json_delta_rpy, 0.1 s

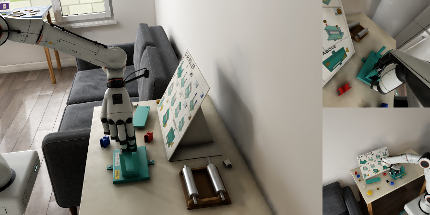R 544 68 57, 0 4 -100, -3 -100 -4, 31, tips 21 40 177, 34 92 178, 9 93 178, -14 57 93, -31 56 83. Base. Camera 596 -1030 730, 6 89 -45, 99 -11 -8

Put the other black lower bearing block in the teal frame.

{"arm": {"position": {"x": -0.4, "y": -0.1, "z": 14.0}, "ring": {"ring_x": 0.0, "ring_y": -0.5, "ring_z": 1.1}}}
